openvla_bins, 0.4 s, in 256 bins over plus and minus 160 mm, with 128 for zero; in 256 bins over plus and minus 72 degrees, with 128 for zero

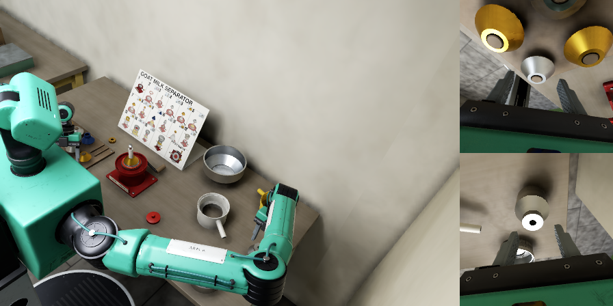R 113 312 1267, -30 83 47, 79 49 -37, 58. L -665 35 1490, -8 95 31, 98 2 20, 71. Base. Camera 1171, 15 -72 -67

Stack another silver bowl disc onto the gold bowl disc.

128 128 128 128 128 128 135 126 137 136 128 128 128 164 128 128 128
